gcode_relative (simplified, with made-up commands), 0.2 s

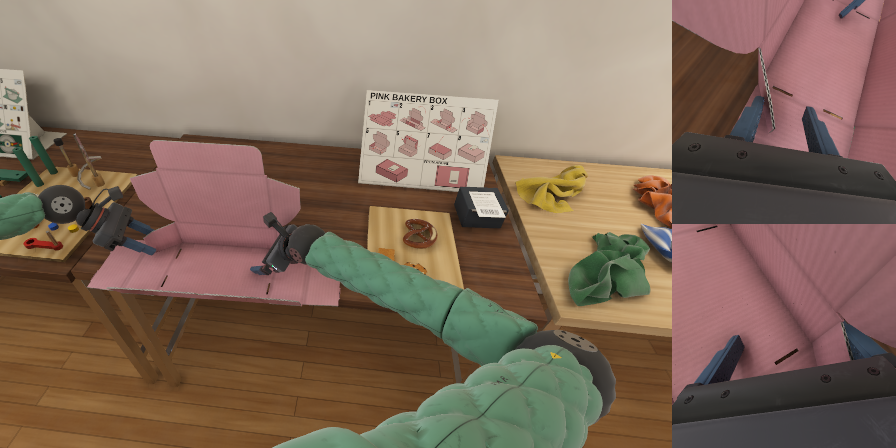R 768 -118 814, 45 60 -66, 89 -35 28, 109. L 743 177 837, 19 -70 -69, -97 -26 0, 50. Base. Camera 128 -333 1528, 73 4 -68, 9 -100 3

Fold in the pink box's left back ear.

T1 G91 G1 X0.0 Y0.0 Z0.0 A0.0 B0.0 C0.0 S109.6
T2 G91 G1 X-11.4 Y-17.9 Z1.3 A1.5 B0.7 C5.2 S49.6
